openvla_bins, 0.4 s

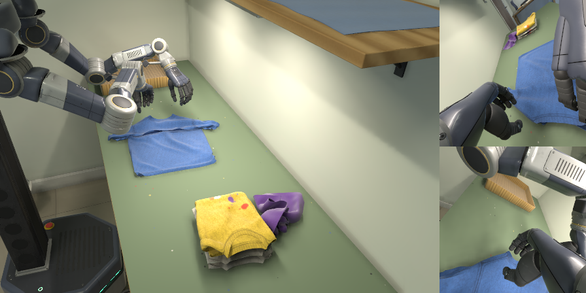R -332 -166 1467, -1 83 56, -1 -56 83, 36, tips 15 21 124, 21 72 125, 4 73 125, -13 73 122, -28 75 109. L -179 -199 1523, 3 85 52, -70 -36 62, 35, tips 15 -22 124, 21 -72 125, 4 -72 125, -13 -72 121, -28 -74 109. Base. Camera 1563, 1 -83 -56

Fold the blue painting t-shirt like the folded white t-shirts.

120 143 140 128 103 111 101 128 128 128 128 128 128 128 128 128 128 128 128 128 128 128 136 147 135 133 158 152 101 128 128 128 128 128 128 128 128 128 128 128 128 128 128 128 128 128 128
